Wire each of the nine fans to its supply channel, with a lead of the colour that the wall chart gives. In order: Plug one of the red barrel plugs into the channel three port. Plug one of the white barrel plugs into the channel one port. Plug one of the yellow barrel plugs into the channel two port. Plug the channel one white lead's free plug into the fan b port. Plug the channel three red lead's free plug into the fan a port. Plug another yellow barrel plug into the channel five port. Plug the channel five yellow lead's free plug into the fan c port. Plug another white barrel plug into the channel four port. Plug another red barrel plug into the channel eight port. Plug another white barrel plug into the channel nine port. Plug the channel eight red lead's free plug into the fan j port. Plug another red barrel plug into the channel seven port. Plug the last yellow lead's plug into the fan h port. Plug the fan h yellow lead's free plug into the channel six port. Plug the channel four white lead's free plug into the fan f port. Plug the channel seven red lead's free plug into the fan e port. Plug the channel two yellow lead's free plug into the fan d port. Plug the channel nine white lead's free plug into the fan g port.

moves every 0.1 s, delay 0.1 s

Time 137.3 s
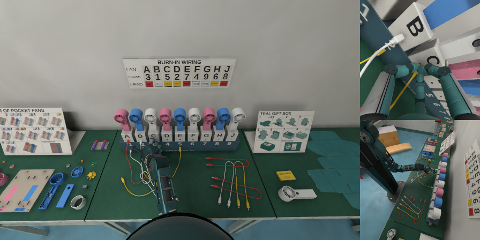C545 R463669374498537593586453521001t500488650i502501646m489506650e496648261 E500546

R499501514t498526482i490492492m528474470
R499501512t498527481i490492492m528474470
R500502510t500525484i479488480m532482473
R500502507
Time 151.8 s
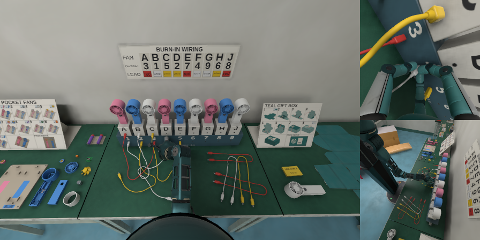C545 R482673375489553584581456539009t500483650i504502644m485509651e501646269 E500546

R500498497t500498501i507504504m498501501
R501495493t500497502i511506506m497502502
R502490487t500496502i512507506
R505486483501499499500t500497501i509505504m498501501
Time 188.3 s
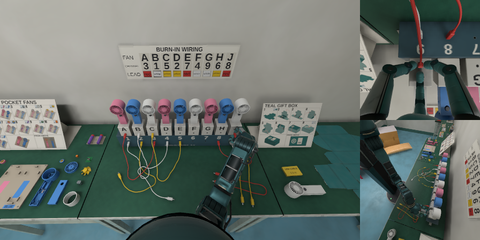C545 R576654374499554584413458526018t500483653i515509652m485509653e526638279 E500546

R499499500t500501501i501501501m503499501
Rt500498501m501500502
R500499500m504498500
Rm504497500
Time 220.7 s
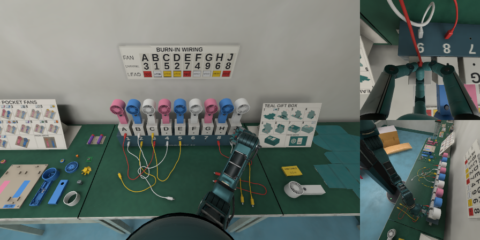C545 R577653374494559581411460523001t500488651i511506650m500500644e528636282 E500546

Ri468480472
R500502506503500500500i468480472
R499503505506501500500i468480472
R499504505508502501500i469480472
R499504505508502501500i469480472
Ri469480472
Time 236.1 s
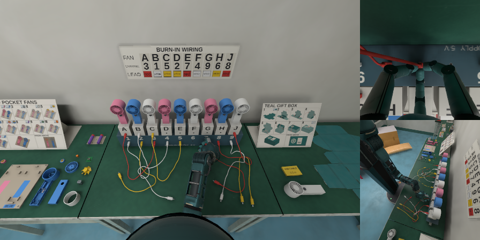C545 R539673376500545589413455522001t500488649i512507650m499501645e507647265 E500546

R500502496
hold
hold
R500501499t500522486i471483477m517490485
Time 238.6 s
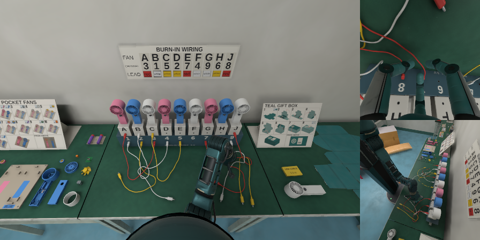C545 R549670348489593535404480522029t500477652i519511653m481511652e514643275 E500546

R523504471472485501500
R524504469472485502500
R525504468473484503500
R526503467474483504500
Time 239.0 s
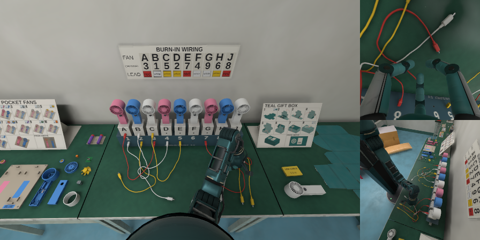C545 R558672334483598492402484508029t500477652i519511653m481511652e522637284 E500546

R526503466475482505500
R526504465476482506500
R525504466477482506500
R521503472481485505500
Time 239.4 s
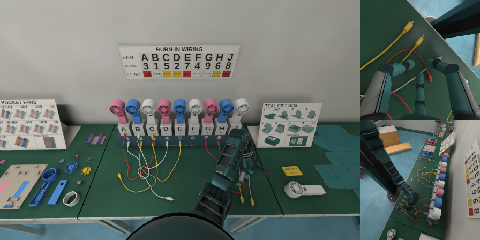C545 R570673318483586453404475489029t500477652i519511653m481511652e528632288 E500546

R516503480486489504500
R508501489492494502500
hold
R500500499
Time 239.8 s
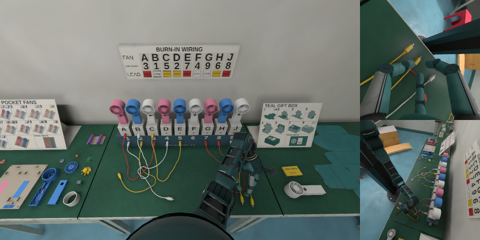C545 R575674310486576436407467481029t500477652i519511653m481511652e531630289 E500546

hold
R500501499500500500500
R498505495496500501500
R496510491491499502500
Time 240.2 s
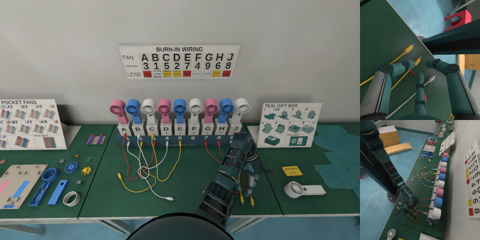C545 R575674309486575436407467481029t500477652i519511653m481511652e531631288 E500546

R496513490489499502500
R496515491488500502500
R497516494492500502500
R498515497496500501500
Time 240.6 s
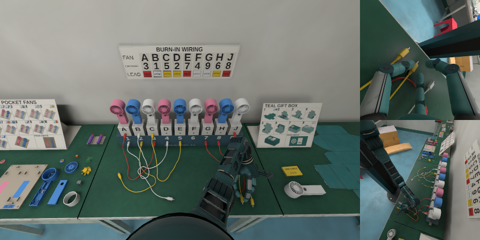C545 R574680305484563424409461487029t500477652i519511653m481511652e531629290 E500546

R499511498
R500507499
R499505500
R499505500t500503501i495497500m503498501
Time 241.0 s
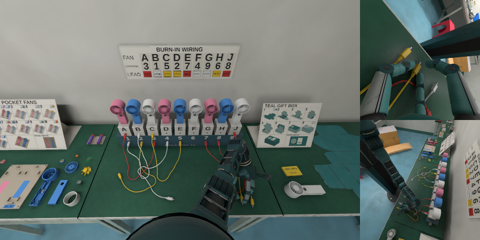C545 R574683305484562423409461488027t500479651i519511653m481511652e532627293 E500546

hold
Rt500503501i495497500m503498501
Rt500503499i493496497m506497498
Rt500515493i479488487m520489488
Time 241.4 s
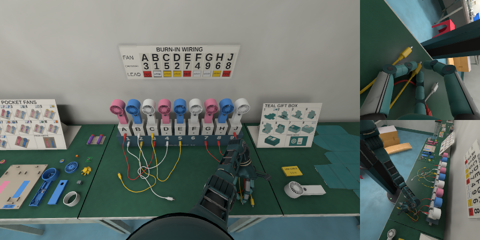C545 R574683305484562423409461488016t500484652i514508653m486508652e532627292 E500546

Rt500519489i475485482m525486482
R499499500t500524485i474485478m531482475
R499493500t500526483i477487479m532481472
R500485500
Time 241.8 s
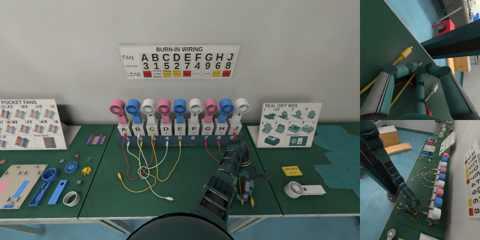C545 R573683304484562423409461488002t500487650i501501645m489506650e532627292 E500546

R500478500t500524485i481489484m530483475
R500481500t500517490i491495493m523487483
R500490499t500515492i493496495m521488486
Rt500499503i510505510m500500503
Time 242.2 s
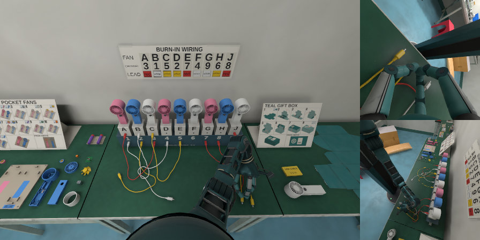C545 R573676304484562423409461487001t500488650i498499643m490506650e531629291 E500546

R500500500i509505509
Rt500502501i507504508m502499501
Rt500505500i502501504m505497500
Rt500505500i499499501m505497500
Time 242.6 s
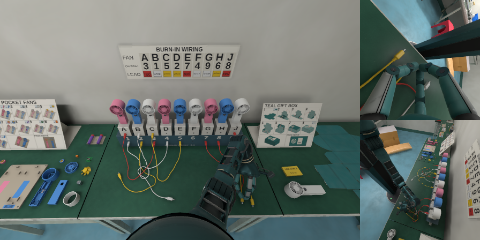C545 R573675304484562423409461488003t500488653i505503652m490506653e531629291 E500546

R500499502502500500500t500495500i509505500m496503500
R501498505504500499500t500488499i513508499m490506499
R503497508507500498500t500488499i513507499m489506499
R504495512511500498500
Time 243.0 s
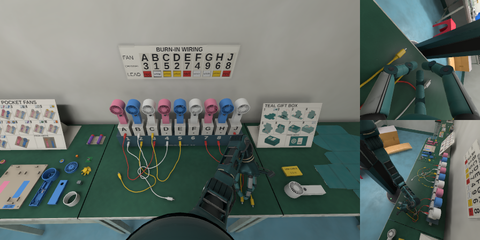C545 R574675306484565426409462486018t500482652i514508652m486508653e531629291 E500546

R504494512511500498500
R504495510509500498500
R502498507506500498500
R501499503
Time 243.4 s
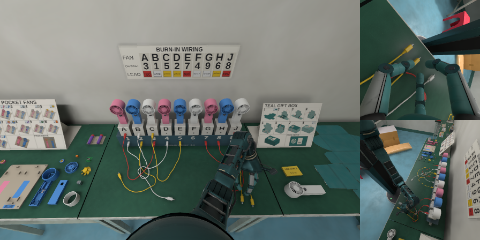C545 R575673311487576436407467481029t500477652i519511652m480511653e531630289 E500546

hold
hold
hold
R498506493497500501500
R496513487493500502500
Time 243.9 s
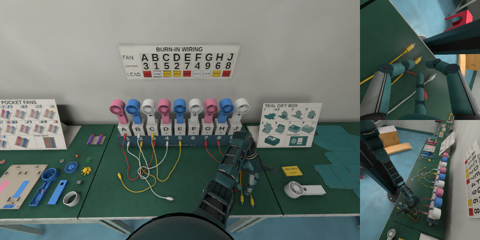C545 R576673311487576437407468481029t500477652i519511652m480511653e531630289 E500546

R495517486491500503500
R496517489491500503500
R498516493
R499514497
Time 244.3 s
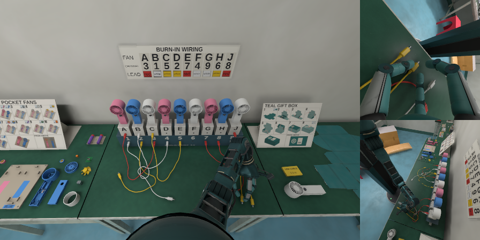C545 R574680305484567427409462485029t500477652i519511652m480511653e531630289 E500546

R499510499
R500506499
R499506500500500500500
Rt500502501i496498500m504498500
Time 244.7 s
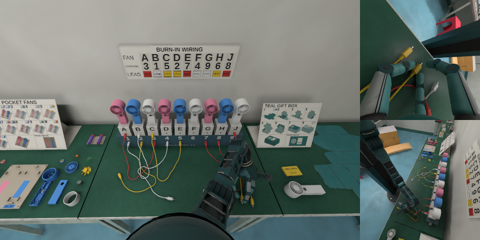C545 R574683305485567427408463485027t500479651i519511652m481511652e531630290 E500546

hold
Rt500502501i496498500
Rt500502501i496498500m502499500
Rt500502499i493496497m506497497
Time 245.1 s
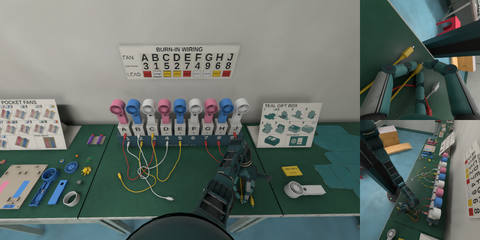C545 R574683305485567427408463485018t500484651i516509652m485509652e531630290 E500546

Rt500514493i479488487m520488488
Rt500523486i470483475m531482476
Rt500524485i474485477m531482474
R499498499i479488482m531482474
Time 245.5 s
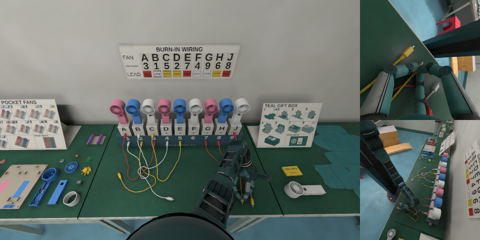C545 R574684305484567427408463485003t500487650i503502645m489506650e531630290 E500546

R499493499t500524484i481489485
R500486500i482490486m531482473
R500479500t500522486i485491488m528483477
R500480500t500517490i491495493m522486484
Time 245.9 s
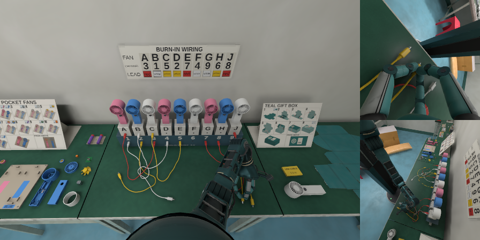C545 R574679305484567427409462485001t500487650i500500643m489506650e530631289 E500546

Rt500516491m521487485
Rm522486484
Rm522486484
Rm522486484
R500504500i491494493m521486484
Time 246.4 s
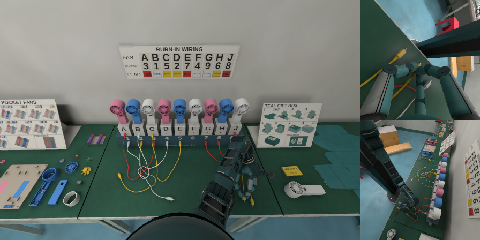C545 R574676305484567427409462485001t500487650i500500643m489506650e530631289 E500546

R500512500i491494493m521486485
R500517500i491494493m521486485
R500515500i491494492m521486484
R500511500t500509495i495497496m511492493
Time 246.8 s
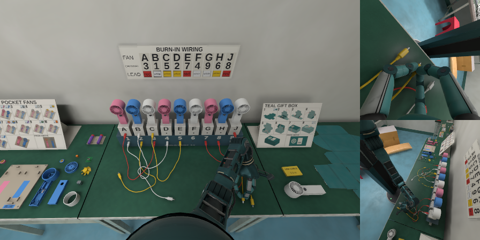C545 R574680305484567427409462485001t500487650i500500644m489506650e531630289 E500546

R500507500t500499500i499500500m501500500
R500503500i501500500m499500500
Rt500499500i502501501m499501500
R500502499t500499499i503502500m499501499
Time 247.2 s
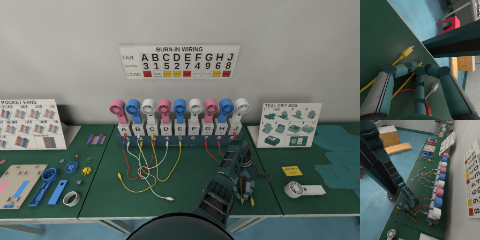C545 R574683305484567427409462485003t500485651i500500643m487507651e531630289 E500546

R500503500i502501500
Rt500499500
hold
Rt500498501
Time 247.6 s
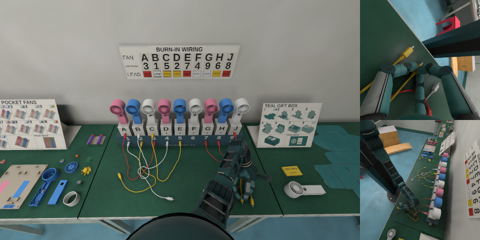C545 R574684305484567427409462485006t500484649i502501644m486508650e531630289 E500546

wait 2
Rt500495502i502501501m497502501
Rt500494502
hold
Rt500494502m497502501
Rt500493502
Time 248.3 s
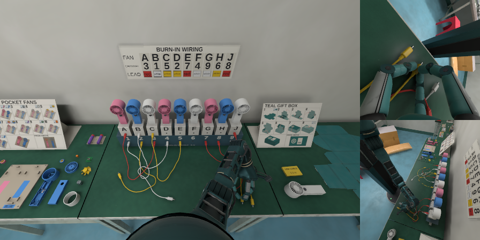C545 R574683305484567427409462485009t500483649i504502644m485508650e531630289 E500546

Rm497502501
Rt500493502
Rm496502501
hold
R500501501
R500498500
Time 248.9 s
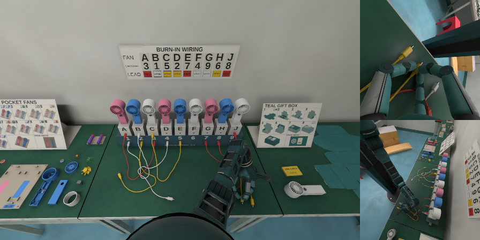C545 R574683305484567427409462485011t500482649i504502644m484509650e531630289 E500546

R500495500502500500500
R500492500504500499500t500497502m500500501
R500492499505500499500t500501501i504502502m501499500
Rt500503500i510506505m500500501
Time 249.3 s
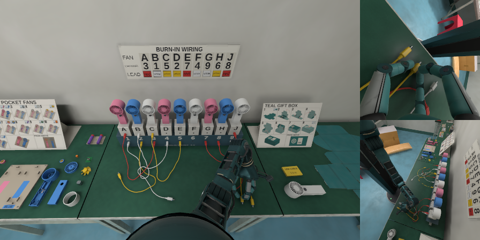C545 R573681305485570430408464484016t500477652i504502644m482511651e530632287 E500546

Rt500501500i512507506
Ri510506505m499501501
Ri507504503
Rt500499501m499501500
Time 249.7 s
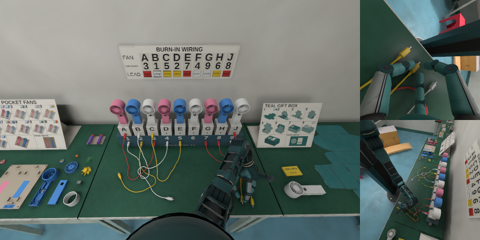C545 R573681305485571431408464483025t500478652i516509651m481511652e529633286 E500546

Ri502501501
Ri501501501
hold
R500504500
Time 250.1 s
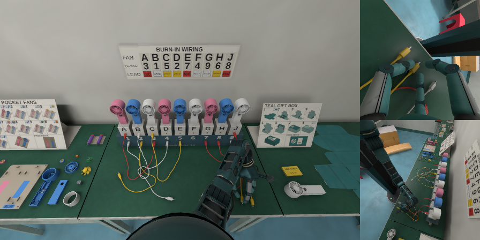C545 R574681305485571431408464483029t500477653i519511652m480511652e530633286 E500546

R500508500
R500509500
R500507501
R499506500
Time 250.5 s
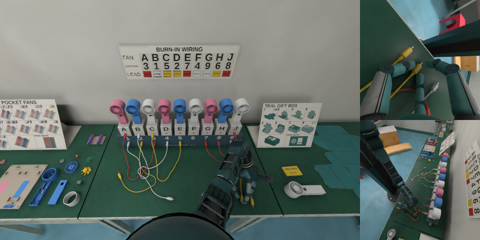C545 R574683305485571431408464483027t500480652i519511652m481511652e530632287 E500546

Rt500503501i496498500m503498501
hold
Rt500503501i496497500m503498501
Rt500503499i493496497m505497498
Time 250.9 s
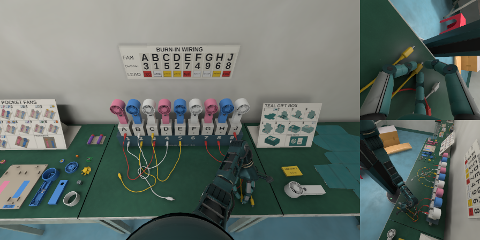C545 R574683305485571431408465483019t500484652i516509653m485509652e530632287 E500546

R499504499t500515493i479488487m520489488
Rt500519489i474485482m526485482
Ri482490487m523487484
Rt500520488i484491489m526485481
